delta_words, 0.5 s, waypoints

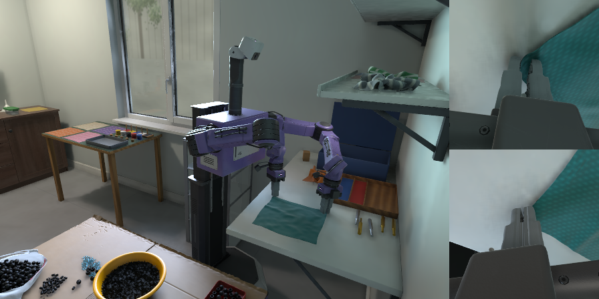R 255 628 1169, 4 99 -13, 29 -14 -95, 2. L 454 638 1043, -7 100 -2, -96 -7 -26, 11. Base. Camera 651, 1 33 94, 100 -2 0

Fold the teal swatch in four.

R up 1 near 1 tipaway 0 open 3 L left 10 down 3 near 2 tipnear 1 tipleft 2 close 6 B500500500
